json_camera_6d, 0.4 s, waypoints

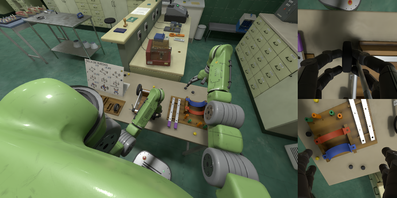R 344 -74 685, 0 57 82, -82 -47 33, 126, tips 18 -74 147, 18 74 147, -18 74 147, -18 -74 147. L 45 121 790, 0 57 82, -96 -23 16, 16, tips 19 15 145, 18 -17 146, -18 -17 145, -18 15 145. Base. Head 30 55. Camera 794, 0 -57 -83
{"right": {"position": [0.344, -0.074, 0.685], "rotation": [-0.574, 0.673, -0.467, -0.819, -0.473, 0.325], "gripper": 0.126, "thumb": [0.018, -0.074, 0.147], "index": [0.018, 0.074, 0.147], "middle": [-0.018, 0.074, 0.147], "ring": [-0.018, -0.074, 0.147]}, "left": {"position": [0.045, 0.121, 0.790], "rotation": [-0.280, 0.790, -0.546, -0.960, -0.233, 0.156], "gripper": 0.016, "thumb": [0.019, 0.015, 0.145], "index": [0.018, -0.017, 0.146], "middle": [-0.018, -0.017, 0.145], "ring": [-0.018, 0.015, 0.145]}, "base": [0.000, 0.000, 0.000], "head": [0.528, 0.968]}

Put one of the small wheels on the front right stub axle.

{"right": {"position": [0.344, -0.074, 0.685], "rotation": [-0.574, 0.673, -0.467, -0.819, -0.472, 0.326], "gripper": 0.126, "thumb": [0.018, -0.074, 0.147], "index": [0.018, 0.074, 0.147], "middle": [-0.018, 0.074, 0.147], "ring": [-0.018, -0.074, 0.147]}, "left": {"position": [0.045, 0.121, 0.790], "rotation": [-0.280, 0.790, -0.546, -0.960, -0.233, 0.155], "gripper": 0.020, "thumb": [0.019, 0.017, 0.145], "index": [0.018, -0.018, 0.146], "middle": [-0.018, -0.018, 0.145], "ring": [-0.018, 0.016, 0.145]}, "base": [0.000, 0.000, 0.000], "head": [0.528, 0.968]}
